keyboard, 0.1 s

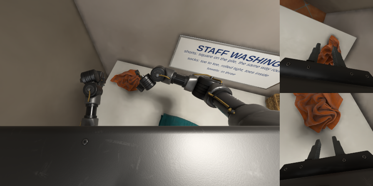R 13 689 419, -15 88 44, 64 -26 72, 35. L -270 669 434, 0 90 44, 15 -43 89, 36. Base. Head 0 63. Camera 818, 0 89 45, 100 0 0

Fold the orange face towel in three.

R> d1 f4 w4 e3 j1 x2
